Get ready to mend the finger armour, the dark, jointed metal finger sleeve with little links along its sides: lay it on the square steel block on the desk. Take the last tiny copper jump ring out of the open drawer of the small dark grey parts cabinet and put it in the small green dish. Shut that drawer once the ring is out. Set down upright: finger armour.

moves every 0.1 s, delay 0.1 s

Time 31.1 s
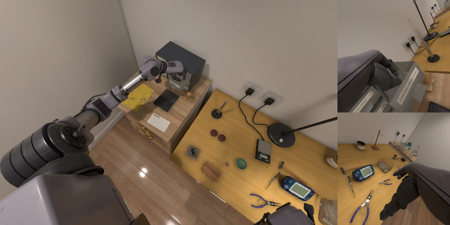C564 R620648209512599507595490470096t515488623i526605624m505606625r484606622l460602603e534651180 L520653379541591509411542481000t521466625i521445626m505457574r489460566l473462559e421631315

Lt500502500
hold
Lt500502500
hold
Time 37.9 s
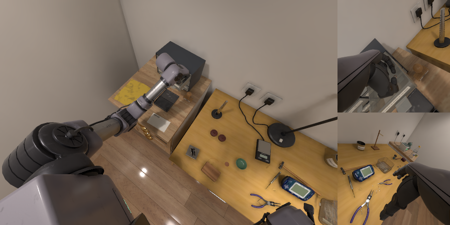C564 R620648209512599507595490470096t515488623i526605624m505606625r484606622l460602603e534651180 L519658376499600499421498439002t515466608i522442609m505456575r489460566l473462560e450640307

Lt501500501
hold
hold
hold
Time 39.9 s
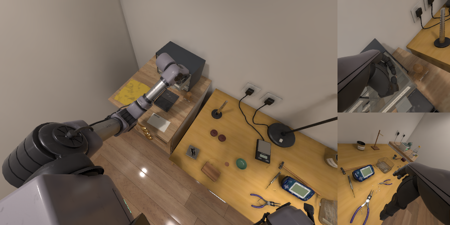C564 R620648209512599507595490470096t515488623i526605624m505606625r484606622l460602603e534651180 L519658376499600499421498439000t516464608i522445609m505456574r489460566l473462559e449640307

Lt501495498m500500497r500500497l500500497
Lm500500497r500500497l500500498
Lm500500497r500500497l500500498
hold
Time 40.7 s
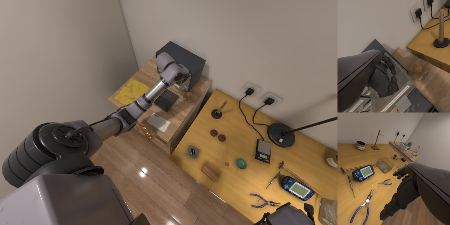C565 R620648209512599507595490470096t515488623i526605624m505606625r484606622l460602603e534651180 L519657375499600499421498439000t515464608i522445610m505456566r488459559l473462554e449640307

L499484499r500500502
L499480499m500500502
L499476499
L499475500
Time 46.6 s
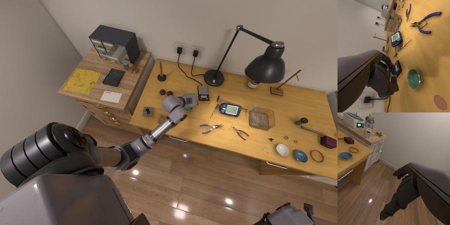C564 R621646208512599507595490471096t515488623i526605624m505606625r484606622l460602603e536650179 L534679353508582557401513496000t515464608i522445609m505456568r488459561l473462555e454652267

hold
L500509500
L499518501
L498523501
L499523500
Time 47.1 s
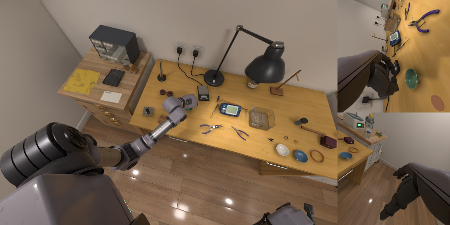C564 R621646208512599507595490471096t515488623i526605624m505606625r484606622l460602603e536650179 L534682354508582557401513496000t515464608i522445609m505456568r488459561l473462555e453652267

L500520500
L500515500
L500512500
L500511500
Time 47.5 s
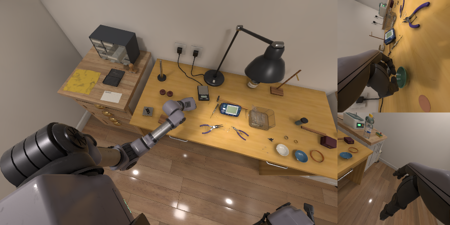C564 R621646208512599507595490471096t515488623i526605624m505606625r484606622l460602603e536650179 L533691354508582557401513496000t515464608i522445609m505456568r488459561l473462555e453652267

L500507499
L500502500
hold
hold
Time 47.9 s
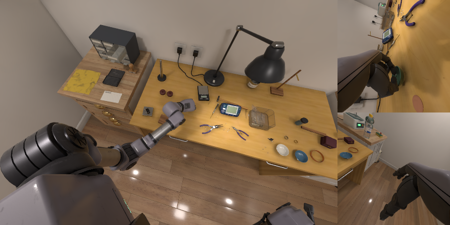C564 R621646208512599507595490471096t515488623i526605624m505606625r484606622l460602603e536650179 L533694354508582557401513496000t515464608i522445609m505456568r488459561l473462555e453652267

Lt501498499i500501499
Lt500499500i500501500
Lt500501500i500499500
hold
Lt500502500i500498500
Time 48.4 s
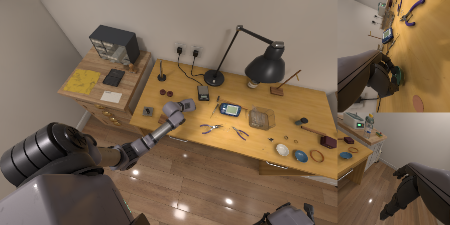C564 R621646208512599507595490471096t515488623i526605624m505606625r484606622l460602603e536650179 L533694354508582557401513496000t516464608i522445609m505456568r488459561l473462555e453652267

Lt500504500i501495500m500500503r500501502l500501502
Lm500500504r500501504l500501503
Lm500500504r500501504l500500504
Lm500500503r500500503
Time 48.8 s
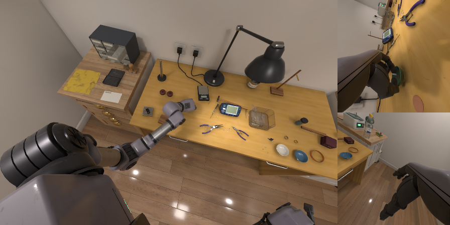C564 R621646208512599507595490471096t515488623i526605624m505606625r484606622l460602603e536650179 L533694354508582557401513496004t515467608i522440609m505456571r489460563l473462557e453652267

Li500499500
Ll500500501
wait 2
L500490500
L499478500
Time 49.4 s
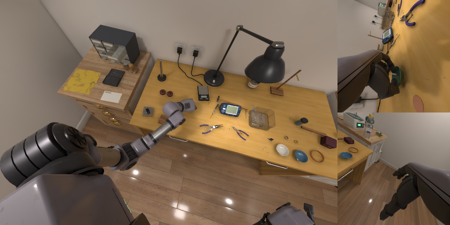C564 R621646208512599507595490471096t515488623i526605624m505606625r484606622l460602603e536650179 L533694354508582557401513496006t515468608i522439609m505456574r489460566l473462560e453652267

L497466500499499499500
L491460500499496498500
L477463501499491495500
L464471501499486492500
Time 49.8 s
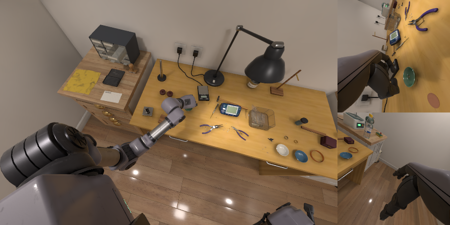C564 R621646209512599507595490471096t515488623i526605624m505606625r484606622l460602603e536650179 L532680354508582557401515493006t515468608i522439609m505456574r489460566l473462560e451652267

L457475500499485489500
L456475498500485487500
L456475496500487486500
L458475493499489486500
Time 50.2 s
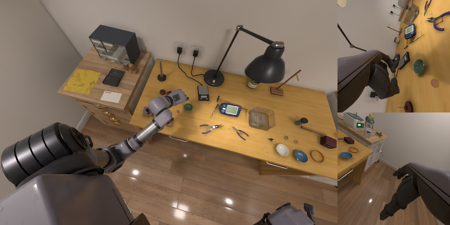C564 R621646208512599507595490471096t515488623i526605624m505606625r484606622l460602603e536650179 L515668354509581557408529473006t515468608i522439609m505456574r489460566l473462560e434653264

L458477495497487490500
L459482498494484495500
L462485500494482498500
L462486501495481499500
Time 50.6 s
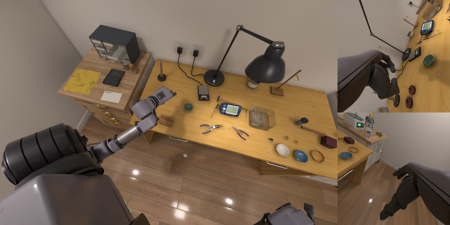C564 R621646208512599507595490471096t515488623i526605624m505606625r484606622l460602603e536650179 L497659351510583555421540454006t515468608i522439609m505456574r489460566l473462560e412648264

L463487501497481498500
L462486501500481496500
L465487500502483493500
L468487499504484490500
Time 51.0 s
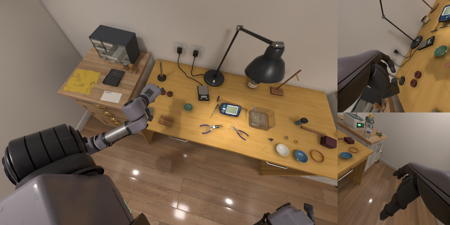C564 R621646208512599507595490471096t515488623i526605624m505606625r484606622l460602603e536650179 L481652351500585553438541433006t515468608i522439609m505456574r489460566l473462560e398641268

L473487498506488487500
L478487497507491485500
L481488496507495483500
L486489495506498482500
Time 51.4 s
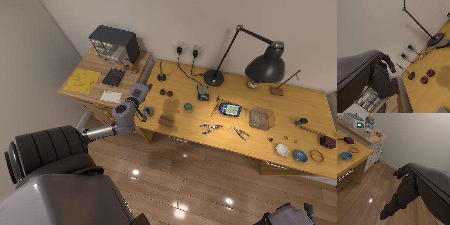C564 R621646208512599507595490471096t515488623i526605624m505606625r484606622l460602603e536650179 L469646350505580559460556427006t515468608i522439609m505456574r489460566l473462560e380625275

L490491495505500484500
L494494495503501487500
L497497497501501492500
hold
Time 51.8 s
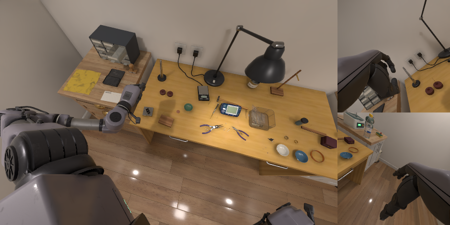C564 R621646208512599507595490471096t515488623i526605624m505606625r484606622l460602603e536650179 L465642348522573565474569432006t515468608i522439609m505456574r489460566l473462560e370602291

L500500500
hold
hold
Li500500501
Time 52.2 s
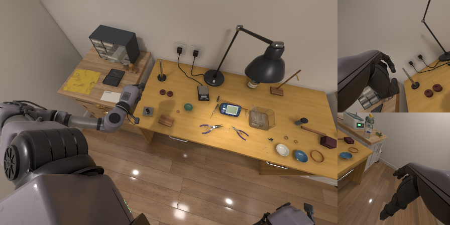C564 R621646208512599507595490471096t515488623i526605624m505606625r484606622l460602603e536650179 L465642348524572565476569432006t515468608i522439609m505456574r489460566l473462560e370600293

Lt512494502i501491504m500500505r500500502
Lt533479500i503465510m500490532r500501516l500501506
Lt544462490i506434498m500447551r499475547l499493528
Lt534450475i507435484m500403528r494424546l492456543
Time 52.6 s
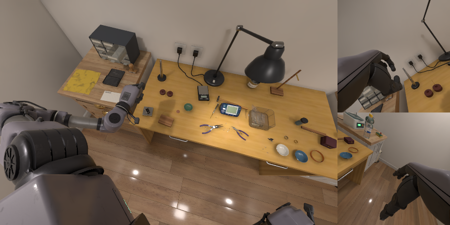C564 R621646208512599507595490471096t515488623i526605624m505606625r484606622l460602603e536650179 L465642348524572565476569432006t531462611i523425616m505457586r489461571l473463561e370600293

Lt506448467i505457478m500405492r492403515l484420520
Lt492464475i502483486r493427486
Lt493486490i500496496m500489492l492464485
Lt496500501i499511510m500508506r499490491
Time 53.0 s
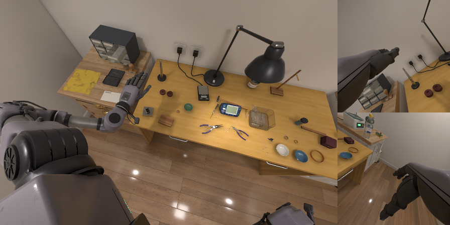C564 R621646208512599507595490471096t515488623i526605624m505606625r484606622l460602603e536650179 L465642348524572565476569432032t562402578i530358599m505352607r481367608l459391597e370600293

Lt497515509i496539527m500548520r502518511l501503502
Lt489528512i493570528m500589499r507571514l508538514
Lt477540507i492578513m500587466r508596480l515572495
Lt468542496i495552501m500551450r505572453l514568469
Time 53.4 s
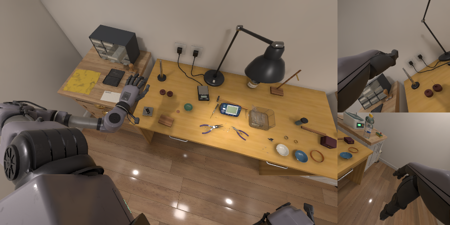C564 R621646208512599507595490471096t515488623i526605624m505606625r484606622l460602603e536650179 L465642348524572565476569432000t554412585i526397625m505406625r483389618l460395599e370600292

Lt477528494r502527454l507537460
Li499506499r500504479
Lt494505498i500502499r500500493
Lt497501498i500503499m500500499l500500495 B500501500
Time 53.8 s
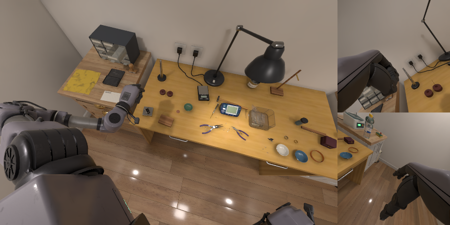C564 R621646208512599507595490471096t515488623i526605624m505606625r484606622l460602603e536650179 L465642348524572565476569432000t524453583i521448626m505456575r489460568l473463565e370600292

Lt498502499i500503499 B499506500
Lt499501498 B496516500
B493527500
B491537501
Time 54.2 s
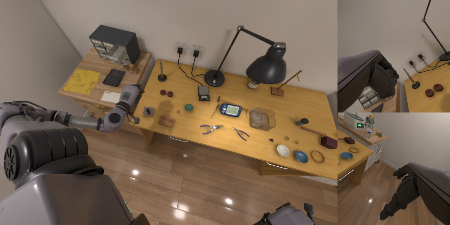C564 R620646209513599507595490471096t515488623i526605624m505606625r484606622l460602603e534650180 L464642348524572565476569432000t521456581i520453624m505456574r489460567l473463560e369600293

B489546501
B487554500
B486560500
B485563500
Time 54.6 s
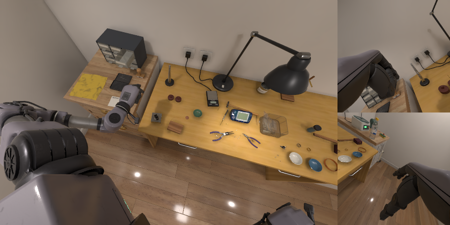C564 R620644212512599507595490470096t515488623i526605624m505606625r484606622l460602603e534647183 L465639352524572565476569432000t521456580i520454624m505456574r489460566l473463560e369598297

B484566501
B484566501
B485562501
B486558500
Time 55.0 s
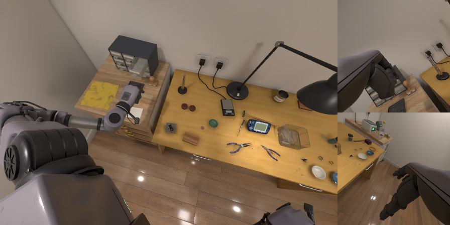C564 R615649210512599507595490471096t515488623i526605624m505606625r484606622l460602603e530652181 L459644350524572565476569432000t521456580i520454624m505456574r489460566l473463560e364603294

B488552500
B490545500
B492534500
B494524500
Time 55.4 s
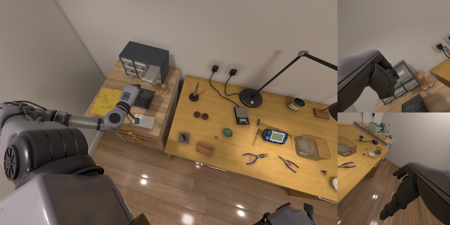C564 R619648206512599507594490469096t515488623i526605624m505606625r484606622l460602603e533651178 L465643349525572565475569433000t521456580i520454624m505456574r489460566l473463560e370601295

B496514500
hold
hold
hold
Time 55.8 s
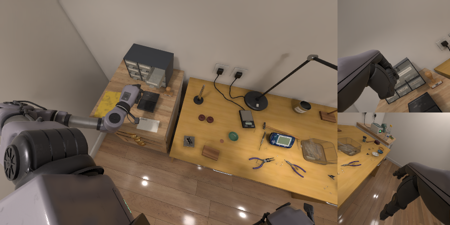C564 R622650209512599507595490470096t515488623i526605624m505606625r484606622l460602603e537653180 L467645349524572565475569432000t521456580i520454624m505456574r489460566l473463560e372603295

hold
hold
hold
L503503506
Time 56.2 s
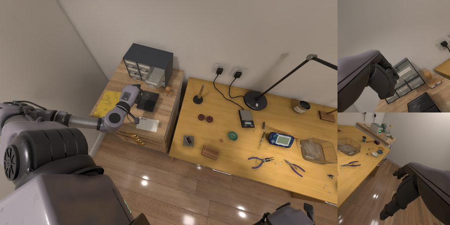C564 R622649209512599507595490470096t515488623i526605624m505606625r484606622l460602603e536653180 L467645349524572565475569432000t521456580i520454624m505456574r489460566l473463560e372603295

L506505513
L509507518
L510508520
L510509521
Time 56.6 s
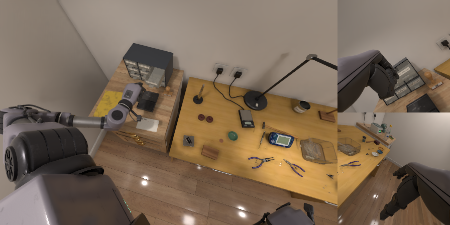C564 R622649209512599507595490470096t515488623i526605624m505606625r484606622l460602603e536653180 L469647354524572565475569432000t521456580i520454624m505456574r489460566l473463560e374609293

L510508520
L508507518
L506506514
L504503508
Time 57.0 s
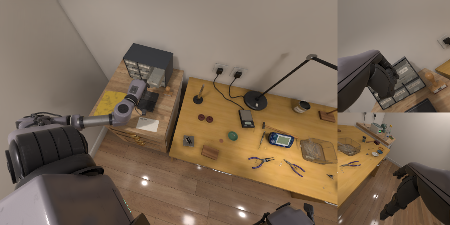C564 R622649209513599507595490470096t515488623i526605624m505606625r484606622l460602603e536653180 L474651363524572565475569432000t521456580i520454624m505456574r489460566l473463560e379619290

hold
L500500500
hold
hold
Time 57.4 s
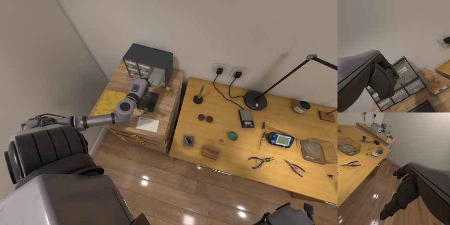C564 R622649209512599507595490470096t515488623i526605624m505606625r484606622l460602603e536653180 L475651365524572565475569432000t521456580i520454624m505456574r489460566l473463560e381622290

hold
hold
L500500499
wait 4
L500502501
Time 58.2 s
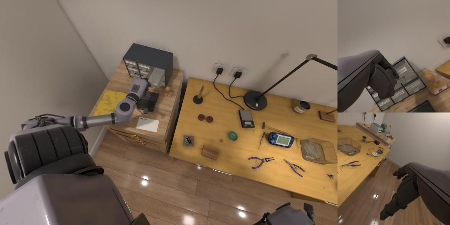C564 R622649209512599507595490470096t515488623i526605624m505606625r484606622l460602603e536653180 L475651364524572565475569432000t521456580i520454624m505456574r489460566l473463560e381622289

L501505502
L501506502501500501500
L501505501
L500505502
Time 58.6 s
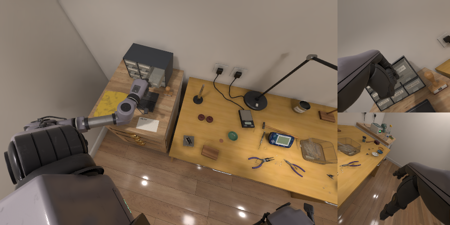C564 R622649209512599507595490470096t515488623i526605624m505606625r484606622l460602603e536653180 L475653365524572566475570433000t521456580i520454624m505456574r489460566l473463560e382624288

L500505502
L500506502
L500500500
hold
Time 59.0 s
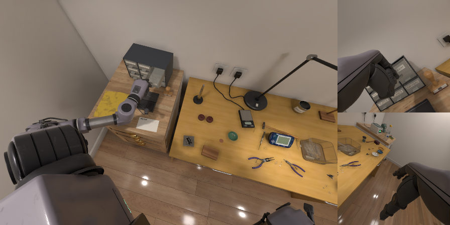C564 R622650209512599507595490470096t515488623i526605624m505606625r484606622l460602603e536653180 L475654365524571566475570433000t521456580i520454624m505456574r489460566l473463560e383625287

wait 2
Li500498501
hold
L500501500
L500503501
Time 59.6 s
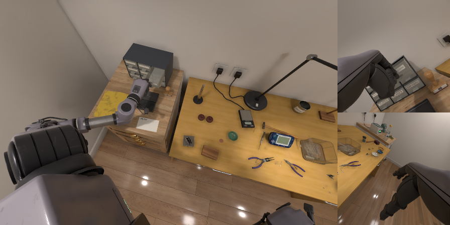C564 R622649209512599507595490470096t515488623i526605624m505606625r484606622l460602603e536653180 L475654365524572566475570433000t521456580i520453625m505456574r489460566l473463560e383625287

L501504502
L501505503
L501505505
L501505506i500501500
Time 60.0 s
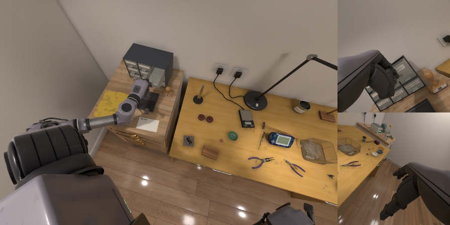C564 R622650209512599507595490470096t515488623i526605624m505606625r484606622l460602603e536653180 L475654366524571566475570433000t521456580i520452625m505456574r489460566l473463560e383625287

L502504508i500501500
L503504509
L503505511
L503505511
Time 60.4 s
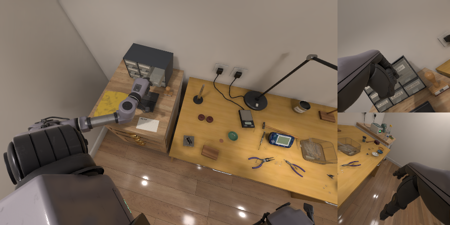C564 R622650209512599507595490470096t515488623i526605624m505606625r484606622l460602603e536653180 L476654368524571566475570433000t521456580i520453625m505456574r489460566l473463560e384626288

L503504510
L502504509
L501504507
hold
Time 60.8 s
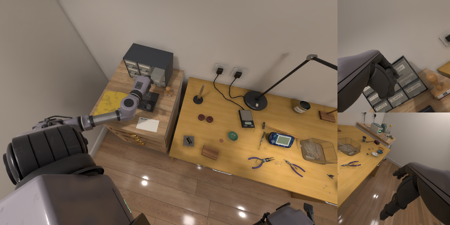C564 R622650209512599507595490470096t515488623i526605624m505606625r484606622l460602603e536653180 L477654372524571566475570433000t521456580i520453624m505456574r489460566l473463560e386627290

hold
hold
L500505502
L501505506i500501500
L503505511
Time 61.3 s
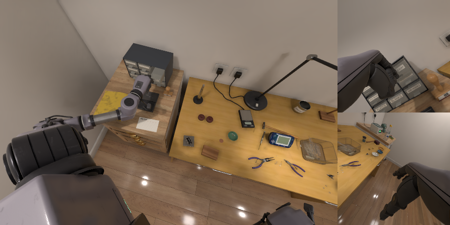C564 R622650209512599507595490470096t515488623i526605624m505606625r484606622l460602603e536653180 L478654372524571566475570433000t521456580i520453625m505456574r489460566l473463560e387627290

L504505515i500501500
L505505516
L505505517
L505505517i500499500
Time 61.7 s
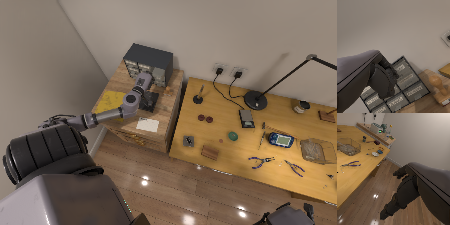C564 R622650209512599507595490470096t515488623i526605624m505606625r484606622l460602603e536653180 L479654377524571566475570433000t521456580i520454624m505456574r489460566l473463560e390629292

L505505516
L504505515
L503505513i500497501
L503505512i500497501
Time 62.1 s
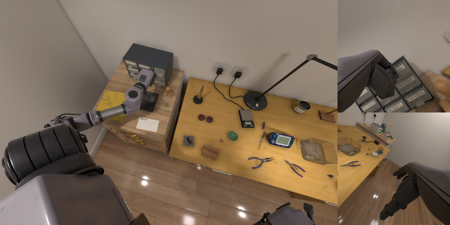C564 R622650209512599507595490470096t515488623i526605624m505606625r484606622l460602603e536653180 L482654383524571566475570433000t521456580i520453624m505456574r489460566l473463560e394632294

L502505510i500497501
L502505508i500502499
L501505506i500503499
L501505505
